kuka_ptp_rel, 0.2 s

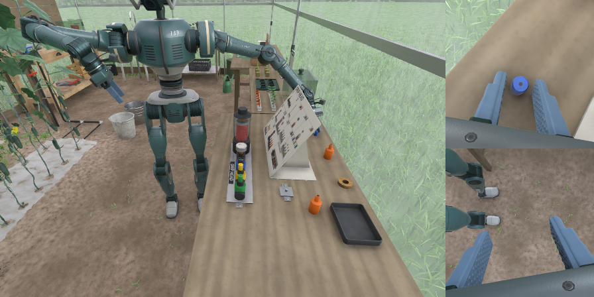R joints 123 59 -121 118 -57 64 -52, 381 -173 303, -6 43 -90, 99 16 1, 66. L joints 20 78 -78 39 16 33 -96, 322 765 27, 64 14 -76, 21 -98 0, 31. Torso joints 495. Base. Camera 1322 128 648, -82 10 -56, 13 99 -1

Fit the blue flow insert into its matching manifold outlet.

R: PTP_REL {A1 -0.01, A2 -0.05, A3 0.01, A4 -0.02, A5 0.01, A6 -0.01, A7 0.02}
L: PTP_REL {A1 -0.01, A2 0.09, A3 0.02, A4 0.23, A5 0.06, A6 -0.26, A7 0.12}
